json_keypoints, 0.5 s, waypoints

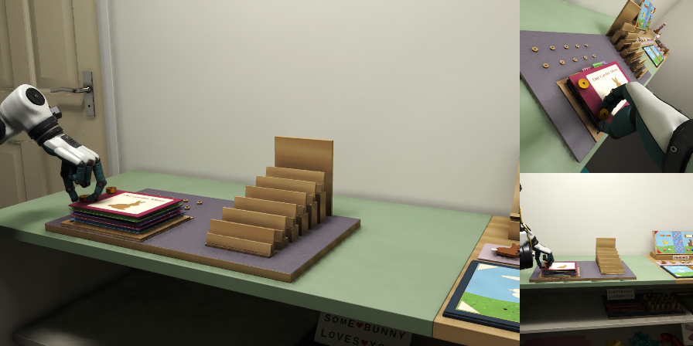R 295 -355 78, 0 1 -100, 14 -99 -1, 22, tips 11 28 124, 23 67 125, 6 64 124, -10 43 56, -22 42 51. Base. Camera -793 -989 400, 95 21 -23, 21 -98 -1
{"arm": {"points": [295.5, -356.2, 197.7, 291.8, -334.4, 77.9, 298.0, -376.4, 77.6], "thumb": [10.8, 28.2, 123.9], "index": [23.0, 67.3, 125.0], "middle": [5.6, 63.8, 123.9], "ring": [-10.0, 42.6, 56.0], "little": [-21.8, 41.8, 50.8]}, "base": [0.0, 0.0, 0.000]}

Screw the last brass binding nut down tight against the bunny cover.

{"arm": {"points": [293.6, -356.9, 197.6, 281.6, -336.4, 77.6, 306.6, -377.5, 77.7], "thumb": [14.2, 24.8, 123.9], "index": [23.1, 68.4, 125.2], "middle": [6.6, 68.2, 124.9], "ring": [-10.0, 40.4, 62.4], "little": [-20.8, 39.6, 56.0]}, "base": [-0.2, 0.0, 0.000]}
